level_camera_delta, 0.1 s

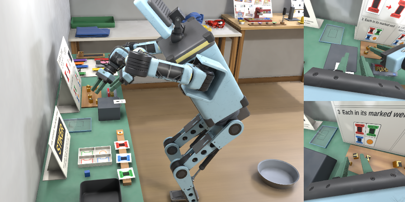R -295 797 1672, -56 70 -45, -62 0 78, 34. L -189 732 1574, -73 68 -6, -8 -1 100, 33. Base. Camera 1672, 1 46 89, 100 -2 0

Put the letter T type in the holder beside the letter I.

R494510494500505500500 L500500500500500500500 B500500500
